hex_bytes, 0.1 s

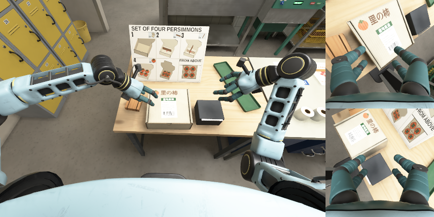R 244 424 346, -53 79 31, 51 0 86, 60, tips 19 -38 131, 19 38 131, -19 38 131, -19 -38 131. L -68 469 332, 47 87 16, 79 -34 -52, 60, tips 19 38 131, 19 -38 131, -19 -38 131, -19 38 131. Base. Camera 636, 0 86 51, 100 0 0

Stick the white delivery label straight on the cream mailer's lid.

80080080080080080075E8008008008008008008008008008008008007E178577A8138438D6775800800800800800800800800800800800800800800800
